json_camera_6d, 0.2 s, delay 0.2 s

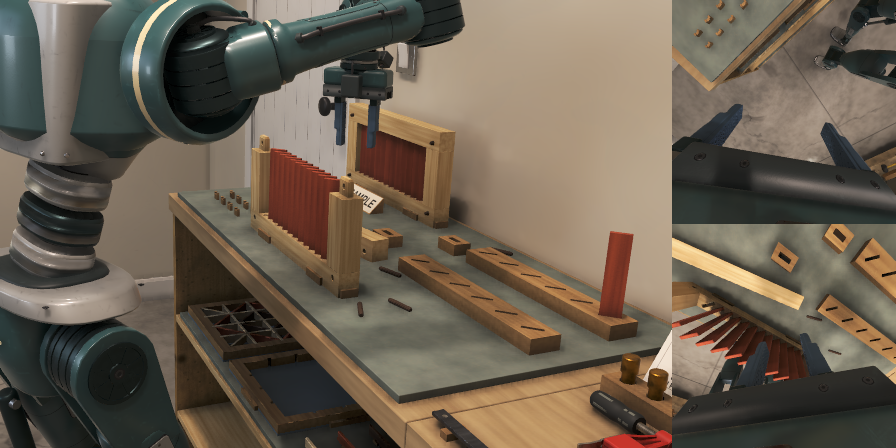R 34 -146 1441, -4 96 27, 94 12 -32, 45. L -417 -262 1627, -4 96 27, -44 23 -87, 110. Base. Camera 484, 4 -96 -27
{"right": {"position": [0.034, -0.146, 1.441], "rotation": [0.340, -0.240, 0.909, 0.940, 0.124, -0.318], "gripper": 0.045}, "left": {"position": [-0.417, -0.262, 1.627], "rotation": [0.895, 0.155, -0.418, -0.444, 0.228, -0.866], "gripper": 0.110}, "base": [0.000, 0.000, 0.000]}

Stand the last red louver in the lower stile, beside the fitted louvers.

{"right": {"position": [0.116, -0.122, 1.383], "rotation": [0.340, -0.238, 0.910, 0.940, 0.122, -0.319], "gripper": 0.045}, "left": {"position": [-0.417, -0.262, 1.627], "rotation": [0.895, 0.156, -0.418, -0.444, 0.229, -0.866], "gripper": 0.110}, "base": [0.000, 0.000, 0.000]}
